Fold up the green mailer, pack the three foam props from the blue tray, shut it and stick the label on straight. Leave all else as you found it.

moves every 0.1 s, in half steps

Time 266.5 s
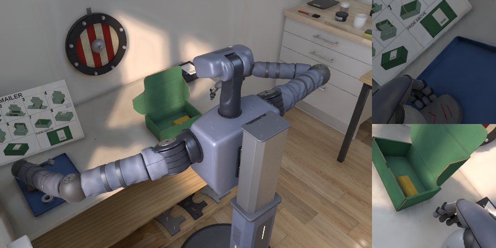C540 R537747599499600500411499545090t515494624i521599625m504599625r487600622l472600605e636695568 L331776495500600500540500409056t515490624i521421625m504417625r488415622l473418611e403709430

Lt500495500i500505500m500505500r500505500
Lt500501500i501500500m500505500r500505500
Lt500501500i500499500m500505500r500505500
Lm500505500r500505500
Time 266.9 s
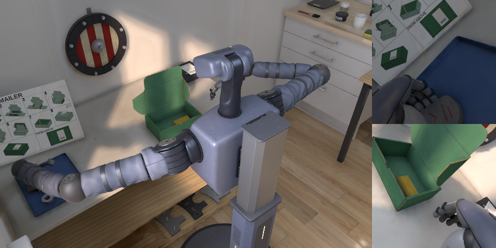C540 R537747599499600500411499545090t515494624i521599625m504599625r487600622l472600605e636695568 L331776495500600500540500409052t515489624i521422625m504423626r488421622l472410609e403709430

Lt500496500i500501500m500500499r500506499
Lt500491499i500504500m500500499
Lt500487499i500506500m500500499r500501500
Lt500489499m500502500r500502500
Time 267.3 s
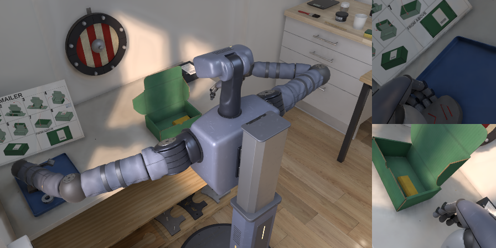C540 R537747599499600500411499545090t515494624i521599625m504599625r487600622l472600605e636695568 L331776495500600500540500409048t515487624i521423625m504423625r487425622l472410609e403709430

Li500505499m500504499
Lt500491499i500506499m500505499
Lt500491499i500506499r500503499
hold
